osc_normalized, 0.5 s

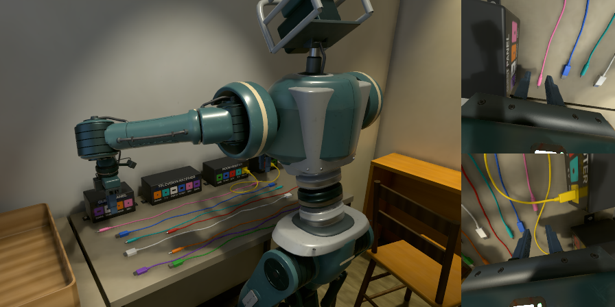R 434 -214 70, 0 0 -100, 100 -4 0, 30. L 458 431 71, 0 1 -100, -100 4 0, 30. Base. Camera -537 661 609, 76 -55 -34, -58 -82 1

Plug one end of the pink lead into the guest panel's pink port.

[0.000, 0.000, 0.000, 0.000, 0.000, 0.000, 0.46, 0.000, 0.000, 0.000, 0.000, 0.000, 0.000, 0.46, 0.006, 0.153, -0.009]
